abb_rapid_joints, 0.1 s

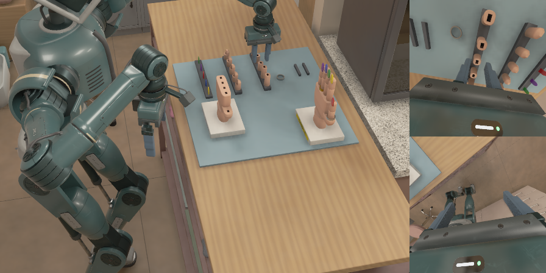R joints 129 64 -92 110 -62 114 -128, 352 -298 1219, 0 0 -100, 0 -100 0, 110. L joints 103 46 -123 67 109 -73 -54, 557 377 951, -1 0 -100, -94 -34 1, 32. Torso joints 424. Base. Camera 619 -1283 2215, -11 70 -70, 99 15 0
T_ROB_R: MoveAbsJ [129.1,63.9,-92.4,109.7,-61.5,114.0,-128.5], vmax, fine, tool0;
T_ROB_R: g_MoveTo 110.0;
T_ROB_L: MoveAbsJ [103.4,45.6,-122.7,67.0,108.5,-73.3,-54.0], vmax, fine, tool0;
T_ROB_L: g_MoveTo 32.3;
Set_torso [423.9];
Set_base [0.0,0.0,0.0];

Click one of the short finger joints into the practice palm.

T_ROB_L: MoveAbsJ [103.2,45.5,-122.6,67.1,108.5,-73.0,-53.7], vmax, fine, tool0;
Set_base [-0.1,0.0,0.0];
